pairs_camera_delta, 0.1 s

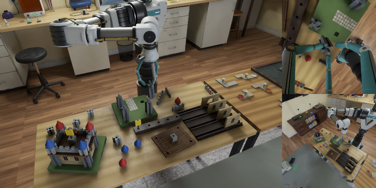R 44 -50 1006, 3 78 62, -33 -58 75, 37, tips 0 -24 198, 22 13 199, -22 12 200. Base. Camera 720, -4 -79 -61

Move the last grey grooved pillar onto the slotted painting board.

position x=+63 y=+5 z=-12 rotation rx=-0.1 ry=-0.3 rz=-0.4 grip=-1 thumb thumb_x=+0 thumb_y=+1 thumb_z=+0 index index_x=+0 index_y=+0 index_z=+0 middle middle_x=+1 middle_y=+0 middle_z=+0 | base forward=+0 left=+0 turn_left=+0.0
